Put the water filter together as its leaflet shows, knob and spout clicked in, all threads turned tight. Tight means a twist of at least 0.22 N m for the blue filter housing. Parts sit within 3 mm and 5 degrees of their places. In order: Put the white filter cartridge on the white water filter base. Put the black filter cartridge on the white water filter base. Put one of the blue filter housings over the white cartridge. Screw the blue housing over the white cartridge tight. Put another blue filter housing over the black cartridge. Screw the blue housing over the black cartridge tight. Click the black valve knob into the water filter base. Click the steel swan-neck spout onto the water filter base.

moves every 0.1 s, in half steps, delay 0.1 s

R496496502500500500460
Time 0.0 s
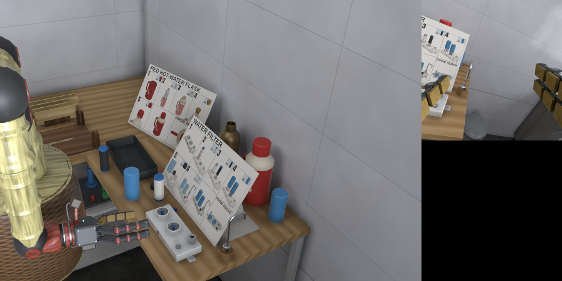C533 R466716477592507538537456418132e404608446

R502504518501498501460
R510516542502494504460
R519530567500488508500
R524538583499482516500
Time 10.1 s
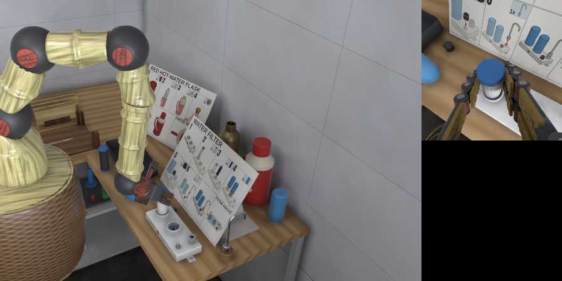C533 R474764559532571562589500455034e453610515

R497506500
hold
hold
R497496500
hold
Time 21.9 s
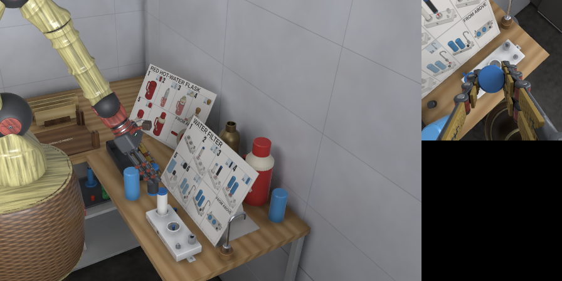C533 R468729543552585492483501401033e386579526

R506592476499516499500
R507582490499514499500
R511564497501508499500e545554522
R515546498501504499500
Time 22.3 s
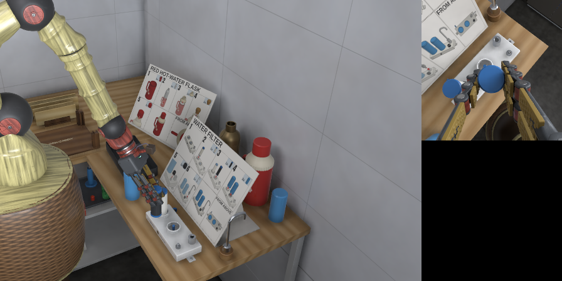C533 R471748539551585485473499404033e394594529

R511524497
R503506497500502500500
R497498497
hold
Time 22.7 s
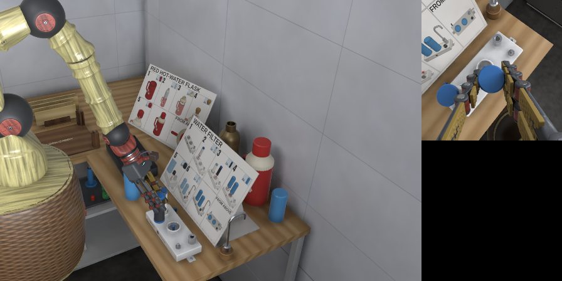C533 R473753539551585484471500404033e399599532

R503498500
R521502501
R540508501
R550512502
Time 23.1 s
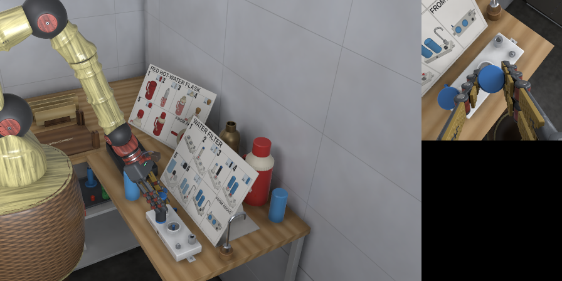C533 R476753539551585484471500404033e401599532

R547516503
R534514502e534518510
R518514501e527516509
R507506498e516510506
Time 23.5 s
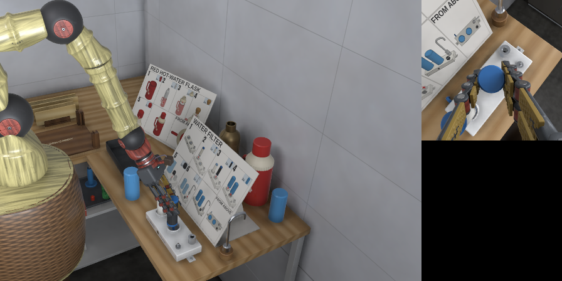C533 R485757540550585484471499404033e409603534

hold
hold
hold
hold
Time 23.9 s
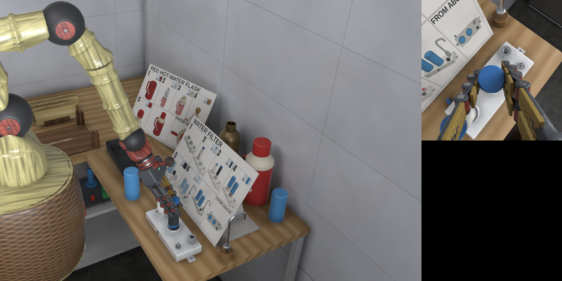C533 R485758540551585484471500404033e411604535

R499502499
R499506499
R497510497
R497510497e512512505
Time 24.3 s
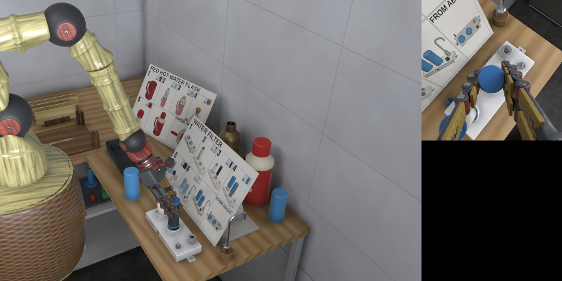C533 R485759540551585484471500404033e411605535

R497510497e514508505
R499508499501500499500e513508507
R499508499e512508505
R497508497e510510504
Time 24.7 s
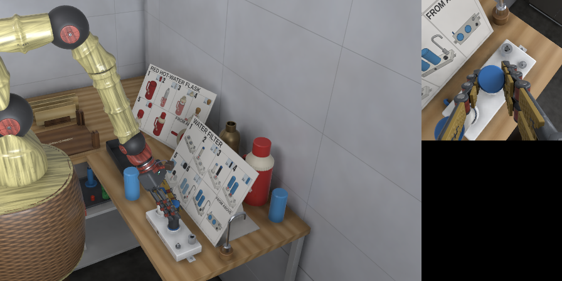C533 R485762540551585484471500404033e413607536

R497508497
R500504497
hold
hold
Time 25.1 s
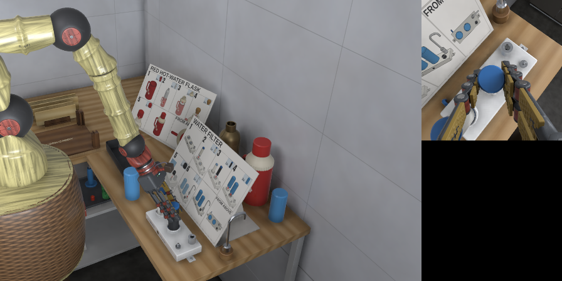C533 R485763540551585485471500404033e414608536

R499500499500500500520
hold
hold
hold
hold
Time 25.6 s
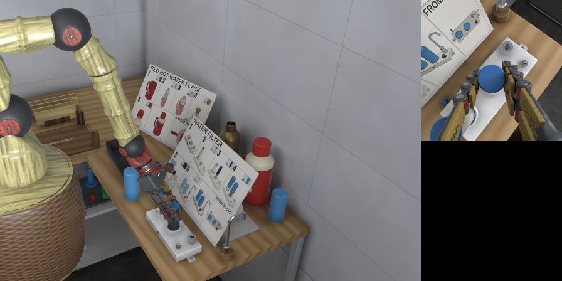C533 R485764540551585485471500404039e414609536

hold
hold
hold
hold
hold
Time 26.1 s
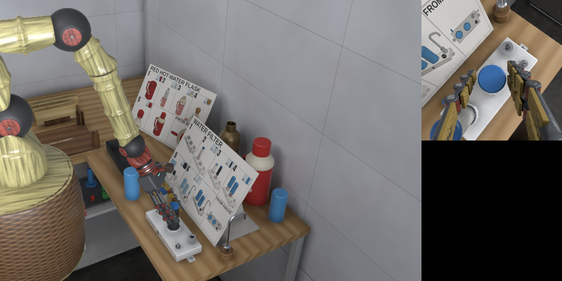C533 R485764540551585485471500404054e414609536

R492478500
R483456503
R479444505
R476448505500498500500
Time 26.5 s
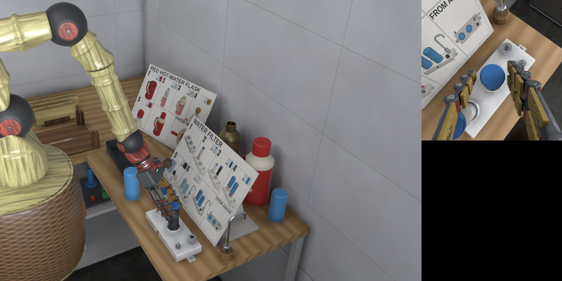C533 R483758541551585485471500404054e412605536

R475450509500486503500
R474450517500468506532
R467450530500442511500
R458454543501420514500
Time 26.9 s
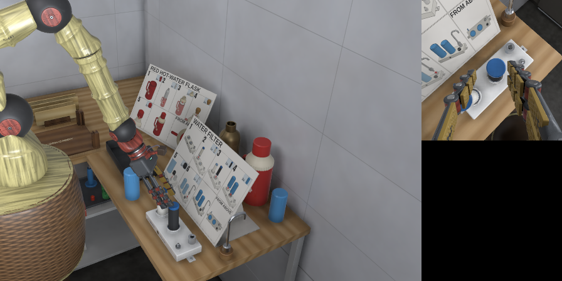C533 R478748544551586493487500401054e404596533

R455462551498402517500
R451472553495394520500
R454480553491390519500e474508484
R455484554489390517500
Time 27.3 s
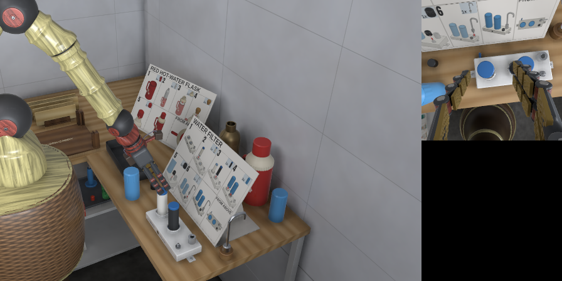C533 R469741555535591521553499415076e387594523

R458488554488390513500
R457492550486390512500
R455494548485390508500
R454496547483390503500
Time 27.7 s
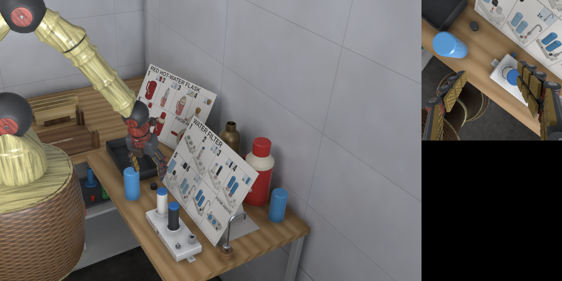C533 R460739566507596527597499478086e390594525

R454498547484390499500
R457496550484390496500
R455498551484390494500
R454500553487392491500
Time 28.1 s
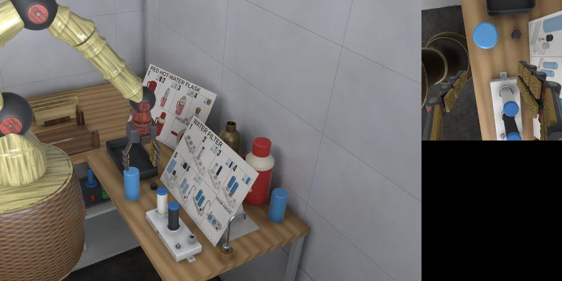C533 R451739577492599513584500554086e395594531

R455504554491394489500
R454508555494400486500
R462518544497416489500
R474528528500438492500
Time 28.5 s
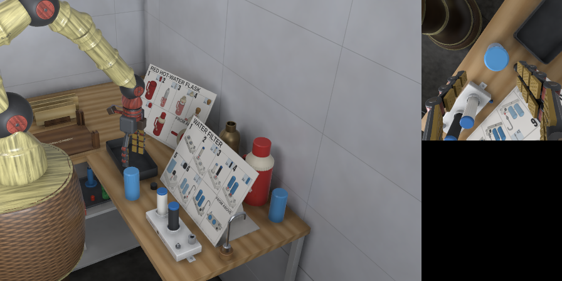C533 R442741589497600500525501597086e394594539

R488524510501466496500
R496510502503488497500
hold
hold
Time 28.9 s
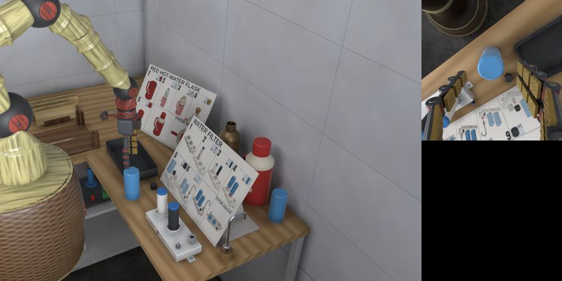C533 R440746591500600500503500600086e394596542

hold
hold
R506520497500500500495
R510544495
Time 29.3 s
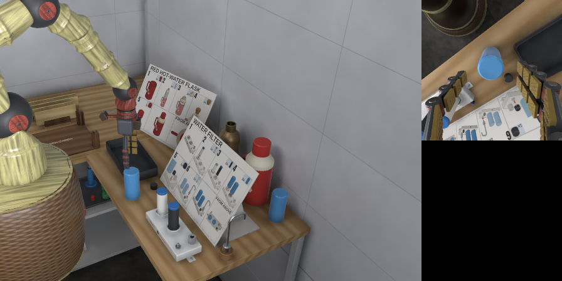C533 R440746591501600500503500600086e393596542

R508556494
R504550496
R498540496
R496528496
